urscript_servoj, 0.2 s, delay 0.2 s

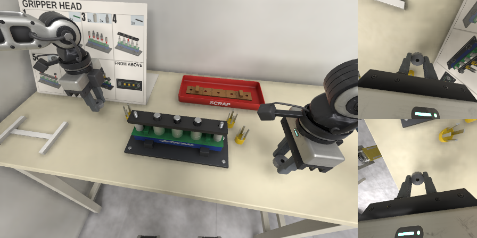R joints 92 70 -97 139 -93 86 -13, 290 -232 906, 0 0 -100, 99 -13 0, 31. L joints 107 47 -118 94 -79 74 -55, 476 255 905, 0 0 -100, 99 -13 0, 31. Torso joints 380. Base. Head 1 49. Camera 118 1 1249, 65 1 -76, 1 -100 0
servoj([1.6073, 1.2157, -1.6929, 2.4302, -1.6267, 1.5035, -0.2288]) # right
rq_move(184) # right
servoj([1.8758, 0.8226, -2.0646, 1.6446, -1.3777, 1.2966, -0.9528]) # left
rq_move(184) # left
set_torso([0.380])
set_base([0.000, 0.000, 0.0000])
set_head([0.0139, 0.8573])

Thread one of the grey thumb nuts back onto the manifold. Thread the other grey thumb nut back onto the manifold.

servoj([1.7119, 1.0154, -1.6440, 2.3522, -1.4828, 1.5537, -0.9208]) # right
rq_move(255) # right
servoj([1.9511, 0.7960, -2.0623, 1.7526, -1.3435, 1.3216, -0.1321]) # left
rq_move(255) # left
set_torso([0.378])
set_base([0.000, 0.000, -0.0004])
